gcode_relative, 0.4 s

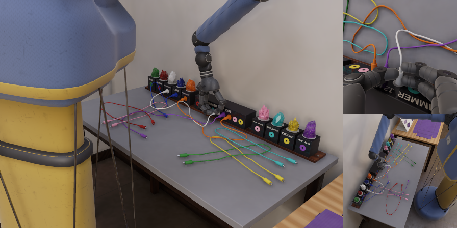R 684 -343 44, -19 -31 -93, 37 85 -36, 3, tips 0 -13 160, 15 11 160, -15 13 161. Base. Camera -837 -649 723, 86 30 -41, 34 -94 2

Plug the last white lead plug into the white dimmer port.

G91 G1 X0.0 Y0.0 Z0.0 A0.0 B0.0 C0.0 S20.5
M100 (thumb) 0.0 -26.8 11.6
M100 (index) 0.0 21.4 8.6
M100 (middle) 0.0 23.0 8.6
